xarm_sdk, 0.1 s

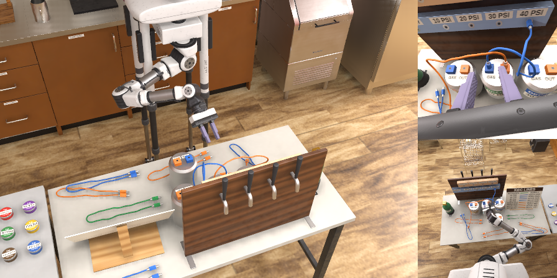R 759 -47 1097, 81 13 -58, 20 -98 6, 35. Base. Camera 2011 -556 2450, -66 26 -71, 36 93 1
arm.set_servo_cartesian([759.3, -46.8, 1096.8, 173.8, -54.6, 16.7])
arm.set_gripper_position(274)
base.move(0.0, 0.0, 0.0)

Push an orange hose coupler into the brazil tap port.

arm.set_servo_cartesian([751.4, 1.3, 1111.7, 161.9, -53.3, 42.4])
base.move(0.1, 0.0, 0.0)
